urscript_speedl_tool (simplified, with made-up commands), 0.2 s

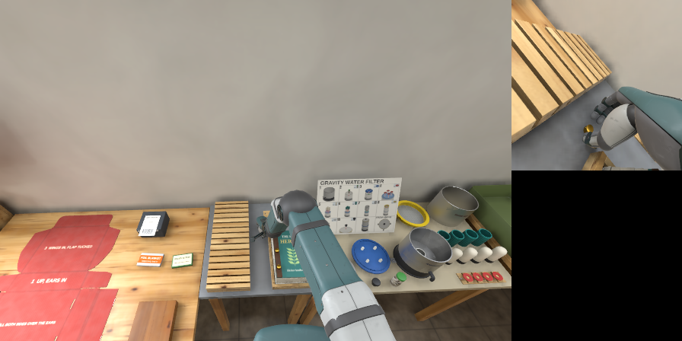R 29 1004 589, 0 100 -1, -24 1 97, 28, tips 15 25 125, 21 68 126, 4 69 125. Base. Camera 1028, 0 70 72, 100 0 0

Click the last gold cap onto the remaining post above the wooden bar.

speedl(in_tool([0.002, -0.002, 0.030, 0.00, 0.00, 0.00]), a=5)
rq_move(181)
set_thumb([0.000, 0.000, 0.000])
set_index([0.000, 0.000, 0.000])
set_middle([0.000, 0.000, 0.000])
set_base([0.000, 0.000, 0.00])
